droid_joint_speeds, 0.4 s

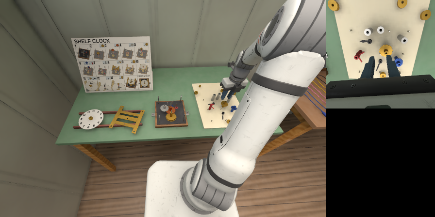R joints 25 20 113 0 48 -34, 486 -194 92, 0 0 -100, 16 -99 -1, 27. Torso joints 410. Camera -2 150 625, 60 0 -80, 0 -100 0

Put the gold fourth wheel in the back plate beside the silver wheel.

[0.04, 0.09, -0.01, 0.00, -0.08, -0.04, 0.76, 0.000]
